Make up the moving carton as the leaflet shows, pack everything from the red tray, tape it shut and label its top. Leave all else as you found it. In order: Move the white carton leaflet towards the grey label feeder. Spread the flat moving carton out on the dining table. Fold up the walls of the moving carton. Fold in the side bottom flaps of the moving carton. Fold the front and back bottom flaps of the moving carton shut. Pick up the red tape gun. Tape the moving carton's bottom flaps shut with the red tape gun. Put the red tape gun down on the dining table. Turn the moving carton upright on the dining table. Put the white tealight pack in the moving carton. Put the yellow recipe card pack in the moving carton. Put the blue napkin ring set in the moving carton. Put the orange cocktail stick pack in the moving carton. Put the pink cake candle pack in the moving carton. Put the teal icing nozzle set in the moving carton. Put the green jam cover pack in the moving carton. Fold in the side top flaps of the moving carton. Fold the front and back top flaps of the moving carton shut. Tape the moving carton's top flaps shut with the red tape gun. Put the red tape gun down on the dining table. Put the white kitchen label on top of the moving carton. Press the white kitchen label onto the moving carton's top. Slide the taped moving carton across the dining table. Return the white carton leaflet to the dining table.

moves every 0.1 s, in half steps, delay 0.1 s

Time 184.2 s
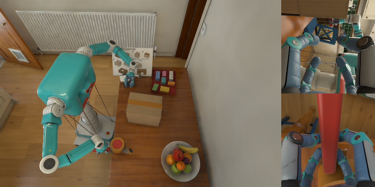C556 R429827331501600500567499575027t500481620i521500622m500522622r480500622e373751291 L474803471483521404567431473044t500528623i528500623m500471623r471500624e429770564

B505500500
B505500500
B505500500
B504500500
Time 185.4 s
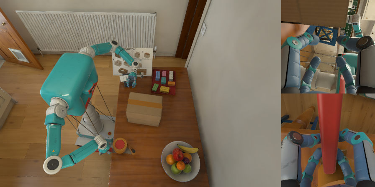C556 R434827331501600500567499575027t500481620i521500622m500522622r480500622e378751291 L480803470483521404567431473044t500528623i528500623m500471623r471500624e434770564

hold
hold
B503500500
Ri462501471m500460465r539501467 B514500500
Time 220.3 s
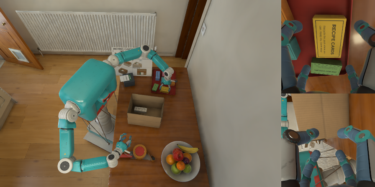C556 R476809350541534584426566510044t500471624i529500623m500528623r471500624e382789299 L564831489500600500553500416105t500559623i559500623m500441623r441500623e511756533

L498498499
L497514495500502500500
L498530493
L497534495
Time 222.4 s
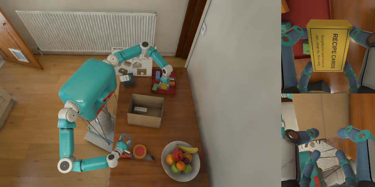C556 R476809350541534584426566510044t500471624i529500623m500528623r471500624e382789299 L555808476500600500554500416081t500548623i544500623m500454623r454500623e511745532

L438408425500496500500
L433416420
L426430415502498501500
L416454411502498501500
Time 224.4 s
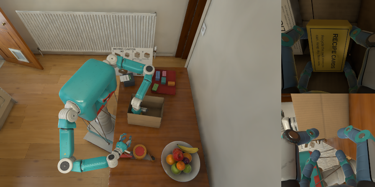C556 R476809350541534584426566510044t500471624i529500623m500528623r471500624e382789299 L495831409500600500559500419080t500548623i544500623m500454623r454500623e518762475

L498534501t500486499i476500495m498526495r526500495
L498514501t500495500i492500499m499509499r509500499
L499502502t500501500i501500500m500499500r499500500
Lt500502500i502500500m500498500r498500500
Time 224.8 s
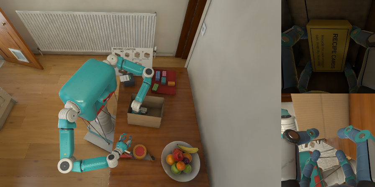C556 R476809350541534584426566510044t500471624i529500623m500528623r471500624e382789299 L494840409500600500559500419082t500549623i545500623m500454623r453500623e516767474

Lt500503500i503500500m500497500r498500500
Lt500504500i504500500m500497500r497500500
Lt500506500i509500500m500493500r494500500
Lr493500500
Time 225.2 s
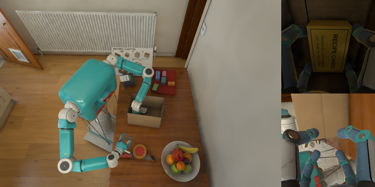C556 R476809350541534584426566510044t500471624i529500623m500528623r471500624e382789299 L495840409500600500559500419090t500553623i549500623m500450623r450500623e517767475

Lt500501500i504500500m500496500r496500500
Lm500499500r499500500
Lt500498500
Lr501500500
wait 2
L498442499e508462502
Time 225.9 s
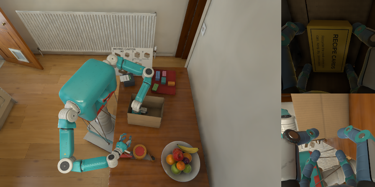C556 R476809350541534584426566510044t500471624i529500623m500528623r471500624e382789299 L495840409500600500559500419096t500554623i555500623m500445623r445500623e517767475

L500384500e512428508
L499362502e510418509
L497364503
L499366502
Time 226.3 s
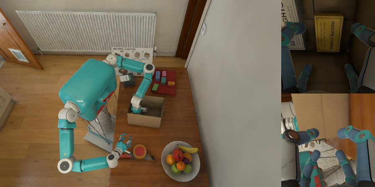C556 R476809350541534584426566510044t500471624i529500623m500528623r471500624e382789299 L495817409501600500559499419096t500554623i555500623m500445623r445500623e519751476

L504370507t500497500i495500500m500504500r504500500
L520390534t500496500m500505500r505500500
L540414567500502500500t500496500i494500500m500505500r505500500
L558454592499516502500i495500500m500505500r505500500
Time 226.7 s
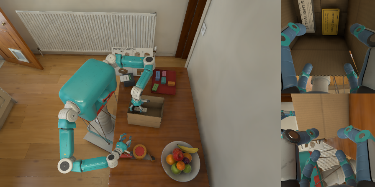C556 R476809349541534584426566510044t500471624i529500623m500528623r471500624e382789299 L497794412501600500559499420091t500552623i551500623m500448623r448500623e519740481

L567486605500530500500t500498500i495500500m500505500r505500500
L570502610500538500500t500498500m500504500r504500500
L569502612500544500500t500497500m500503500
L568504614500546500500t500497500
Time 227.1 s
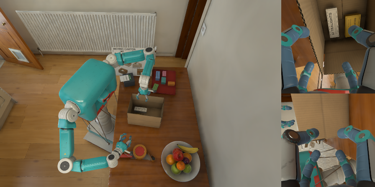C556 R476809350541534584426566510044t500471624i529500623m500528623r471500624e382789299 L511788434500600499543499410082t500549623i546500623m500453623r454500623e519738506

L567506613500546500500t500499500i496500500m500504500r504500500e462500610
L560516614500544500500t500492499i485500498m500515498r515500498e454494599
L553526616500544500500t500497500i495500500m500505500r505500500
L545536618500546500500t500499500i504500500m500496500r496500500
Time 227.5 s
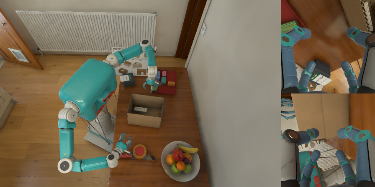C556 R476809350541534584426566510044t500471624i529500623m500528623r471500624e382789299 L525791459500600499510499401073t500545623i541500623m500459623r459500623e511738530

L538542618501546498500t500503500i508500501r492500501
L534546617501546498500t500502500
L534548617498546499500
L534548617498546499500
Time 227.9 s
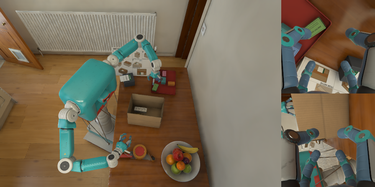C556 R476809350541534584426566510044t500471624i529500623m500528623r471500624e382789299 L535801489500600500472500404076t500545623i544500623m500456623r456500623e495738550

L534548617501546498500
L534546617501546498500
L534546617498544499500
L534550617498544499500
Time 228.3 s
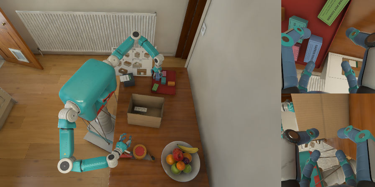C556 R476809350541534584426566510044t500471624i529500623m500528623r471500624e382789299 L542811511500600500445500416076t500545623i544500623m500455623r456500623e489737556

L532554610501542498500
L523568583501528498500
L514576549e519528493
L506548522
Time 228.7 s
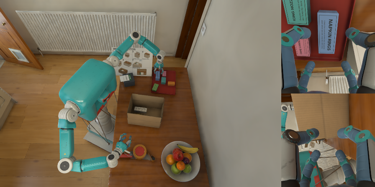C556 R476809350541534584426566510044t500471624i529500623m500528623r471500624e382789299 L549826536499600499424499435076t500545623i544500623m500455623r456500623e489742557

L503512505
hold
hold
L497506512500502500500t500503500i503500500m500497500r497500500
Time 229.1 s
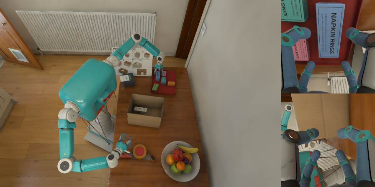C556 R476809350541534584426566510044t500471624i529500623m500528623r471500624e382789299 L549830537500600500424500436076t500545623i544500623m500455623r456500623e489742556

L496516522
L495530517500502500500i503500500
L496540505t500495500i495500500m500505500r505500500
L500540500t500488500i488500500m500512500r512500500
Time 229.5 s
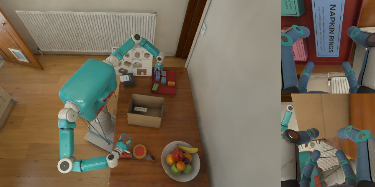C556 R476809350541534584426566510044t500471624i529500623m500528623r471500624e382789299 L549836540500600500423499437081t500547623i547500623m500453623r453500623e490745556

L500530500t500488500i488500500m500512500r512500500
L498514499t500492500
L498502501t500492498i487500497m500512498r512500497
Lt500479493i469500488m500529489r529500488
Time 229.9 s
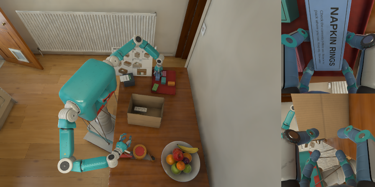C556 R476809350541534584426566510044t500471624i529500623m500528623r471500624e382789299 L549841540500600500423499437060t500537623i538500623m500464623r464500623e491748556

Lt500468484i455500474m500543475r542500475
Lt500467483i454500472m500543473r542500474
Lt500471485i455500473m500537478r531500482
L500488500t500478491i460500481m501531485r520500491
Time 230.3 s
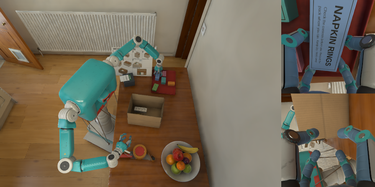C556 R476809350541534584426566510044t500471624i529500623m500528623r471500624e382789299 L549841540500600500423499437047t500531621i537500622m500471621r477500619e491748556

L499442498t500480492i462500483m501528487r517500493
L497392487501498498500t500482493i464500484m502526488r515500494
L485384455500486500500t500483494i465500486m503525489r514500495
L475404423499472502500i466500486m503524490r513500495
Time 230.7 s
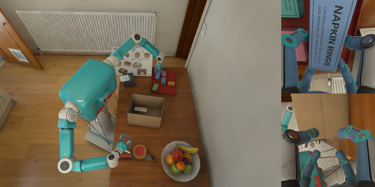C556 R476809350541534584426566510044t500471624i529500623m500528623r471500624e382789299 L548826538501600500424500435047t500531621i537500623m500471621r476500620e487739558

L471424401501462502500t500483494i467501487m504523491r512501496
L466436389502456501500t500484494i468501487m504522491r512501496
L464444382500452500500i468501487m505522491r511501496
L463446384499452502500i468501487m506522491r511501496
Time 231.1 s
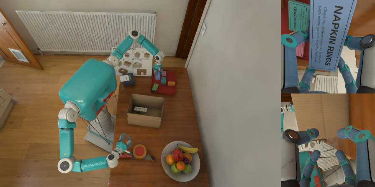C556 R476809350541534584426566510044t500471624i529500623m500528623r471500624e382789299 L542811515500600500446501416048t500532622i537500623m500470621r476500620e488736556

L465444385499452502500i468501487m506521491r510501496
L465444385500452500500i468501487m506521491r510501497e545506463
L465444385500452500500i468501487m507521491r509501497e552504452
L466444383499452502500i468501487m507521491r509501497e558502441
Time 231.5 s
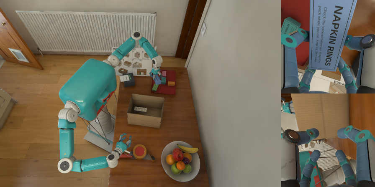C556 R476809350541534584426566510044t500471624i529500623m500528623r471500624e382789299 L535801493500600500475500403048t500532622i537500623m500470621r476500620e494737551

L466446383499452502500i468501487m507521491r508501497
L466450383500452500500i468501487m508521491r508501497
L470460380500452500500i468501487m508521491r508501498
L478470374500452500500t501484494i468501486m508521491r507501498
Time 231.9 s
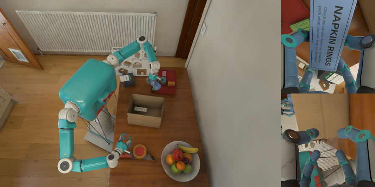C556 R476809350541534584426566510044t500471624i529500623m500528623r471500624e382789299 L528790467500600500511500401048t500532622i537500623m500470621r475500620e507738536

L486482370500452500500t501484494i467501486m508521491r507501498
L490490369500452500500t501484494i468501486m509521491r507501498
L490494371500452500500t501484494i468501486m509521491r506502498
L490496371500456500500t501484494i468501486m509521491r506502498
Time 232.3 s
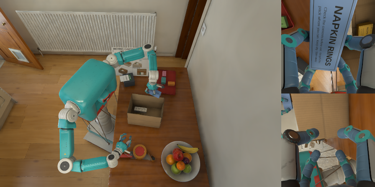C556 R476809350541534584426566510044t500471624i529500623m500528623r471500624e382789299 L525786438500600500545500411048t500532622i537500623m500470621r475500621e518739510

L490502371501468498500t501484494i467501486m510521491r506502499
L490516377499482498500t501484494i466502486m510521491r506502499
L492556409498492499500t501483494i466502486m510521491r506502499
L496598447t501483494i468502487m510521491r505502499
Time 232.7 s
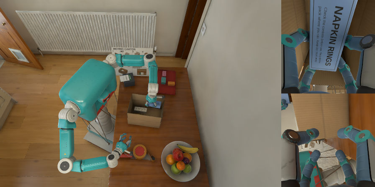C556 R476809349541534584426566510044t500471624i529500623m500528623r471500624e382789299 L523789407500600500566500425048t500532622i537500622m500470621r475500621e518742477

L499622479t501484494i469502487m511520491r504502499
L499628496t501484494i468502487m511520491r504502499
L498630501t501484494i468502486m511520491r504502499
L497624503t501484494i467502486m511520491r504502499
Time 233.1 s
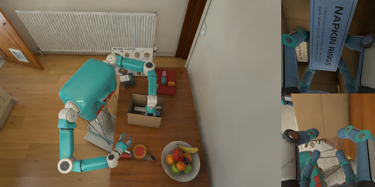C556 R476809350541534584426566510044t500471624i529500623m500528623r471500624e382789299 L523816403500600501566501425048t500532622i537500622m500470621r475500621e518757474

L498602501t501484494i467502486m511520492r504502499
L498574501t501484494i468502487m511520492r504502499
L498550501t501483494i468502487m511520492r504502499
L500532500t501487496i475502491m505516494r503502499
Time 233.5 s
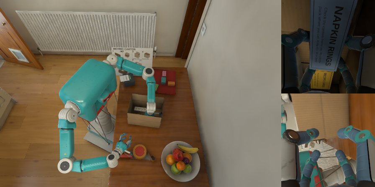C556 R476809350541534584426566510044t500471624i529500623m500528623r471500624e382789299 L522838403500600500566500425048t500532622i537500622m500470621r475500621e516767472

L499516502t500496499i491501498m503505499r501501500
Lt500501500i501500500m500499500r499500500
Lt500502500i501500500m500498500r498500500
Lt500503500i502500500m500498500r497500500
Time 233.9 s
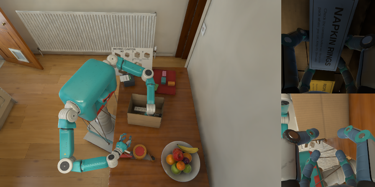C556 R476809350541534584426566510044t500471624i529500623m500528623r471500624e382789299 L522841403500600500566500425052t500533622i540500623m500468622r474500621e516769472

Lt500504500i502500500m500497500r495500500
Lt500509500i506500500m500491500r487500501
Lt500510501i507500501m500491501r487500502
Lt500505501i503500500r489500501
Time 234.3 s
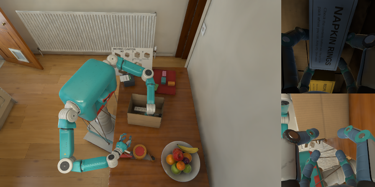C556 R476809350541534584426566510044t500471624i529500623m500528623r471500624e382789299 L523841403500600500566500425060t500538622i542500623m500465622r468500622e516769472

Li498500500m500496501r494500501
hold
Lt500499500
hold
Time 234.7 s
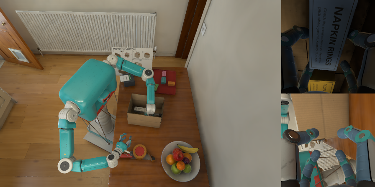C556 R476809350541534584426566510044t500471624i529500623m500528623r471500624e382789299 L523841403500600500566500425073t500543623i544500623m500458623r458500623e516769472

hold
L498442499
L498384499
L499362502
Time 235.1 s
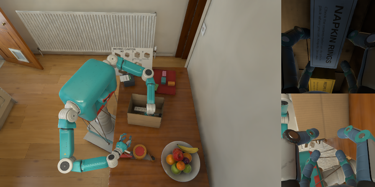C556 R477809350541534584426566510044t500471624i529500623m500528623r471500624e382789299 L523837403500600500566500425072t500543623i543500623m500457623r457500623e516766473

L499366504
L499366502
L500370506t500501500m500499500r499500500
L509384534
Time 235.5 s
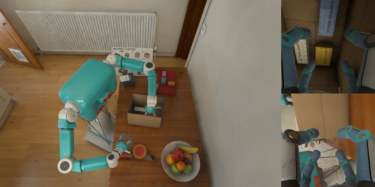C556 R476809350541534584426566510044t500471624i529500623m500528623r471500624e382789299 L523807403500600500566500425072t500543623i543500623m500457623r457500623e518750475

L521408566e506444562
L533448598501500498500e508466593
L541484617
L543502624501500498500
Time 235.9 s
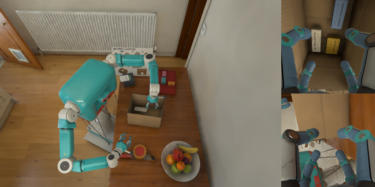C556 R476809350541534584426566510044t500471624i529500623m500528623r471500624e382789299 L528788419501600500566499425074t500544623i543500623m500457623r457500623e520739494

L543502626501500496500
L543504624501500496500
L545508622501500496500
L551520616
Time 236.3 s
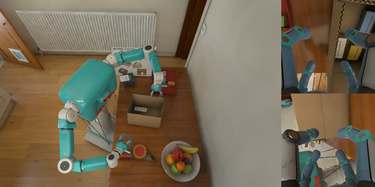C556 R476809350541534584426566510044t500471624i529500623m500528623r471500624e382789299 L538789447504600500566498425074t500544623i543500623m500457623r457500623e516739519

L560532608499500498500
L568544599499500496500
L572552594
L573558590501498496500
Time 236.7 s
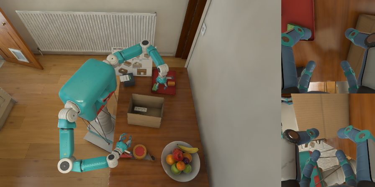C556 R476809350541534584426566510044t500471624i529500623m500528623r471500624e382789299 L552797470506600500566496425074t500544623i543500623m500457623r457500623e510743532

L575558591e488514522
L575556591499500496500
L575554591500500494500
L571560590
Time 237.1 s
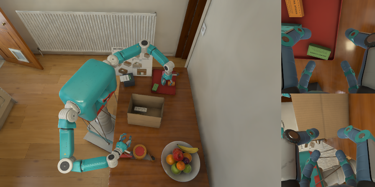C556 R476809350541534584426566510044t500471624i529500623m500528623r471500624e382790299 L569811490508600500566495425074t500544623i543500623m500457623r457500623e509747535

L568564585501500496500
L550574561501500496500
L530576535
L512550516
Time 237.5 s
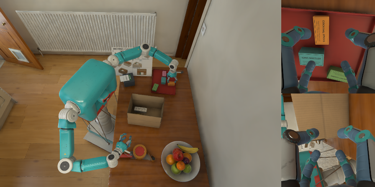C556 R476809350541534584426566510044t500471624i529500623m500528623r471500624e382790299 L581826506510600501566494425074t500544623i543500623m500457623r457500623e511757531

hold
hold
L498496499
L500500500
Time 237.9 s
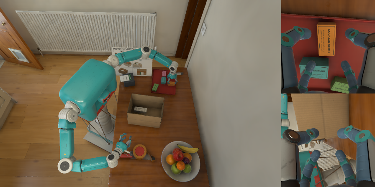C556 R476809350541534584426566510044t500471624i529500623m500528623r471500624e382790299 L582830507510599501566494425074t500544623i543500623m500457623r457500623e511758531

L500518500
L499536502
L499542502
L500540500t500496500i496500500m500504500r504500500
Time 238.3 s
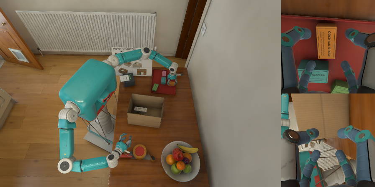C556 R476809350541534584426566510044t500471624i529500623m500528623r471500624e382790299 L583836507510599501566494425074t500544623i543500623m500457623r457500623e512762529

L498532499t500488500i488500500m500512500r512500500
L498524499t500488500i488500500m500512500r512500500
L498512501t500489500i489500500m500511500r511500500
Lt500491498i487500497m500514497r514500497
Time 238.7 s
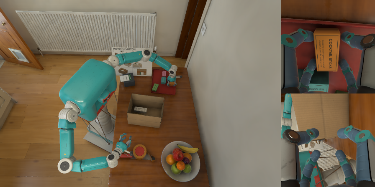C556 R476809350541534584426566510044t500471624i529500623m500528623r471500624e382790299 L583843507510599501566494425056t500534623i535500623m500465623r465500623e512765527

L499498502t500479491i470500486m500530486r530500486
Lt500469483i457500473m500543472r543500472
Lt500472485i460500476m500540475r540500475
Lt500474486i462500478m500538477r538500477
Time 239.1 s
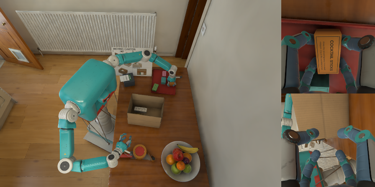C556 R476809350541534584426566510044t500471624i529500623m500528623r471500624e382790299 L583843508510599501566494425046t500529622i530500622m500470622r470500622e512766527

L498488499t500475488i463500479m500537479r537500479
L497442497
L492392492m500537478r537500478
L473382470
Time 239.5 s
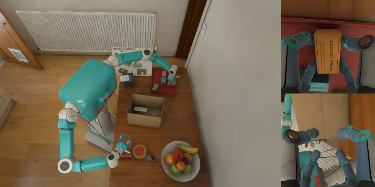C556 R477809350541534584426566510044t500471624i529500623m500528623r471500624e382790299 L583835507510599501566494425046t500529622i530500622m500470622r470500622e511759531

L453398446500504500500
L437416427
L429426417499504502500
L427432412499506502500
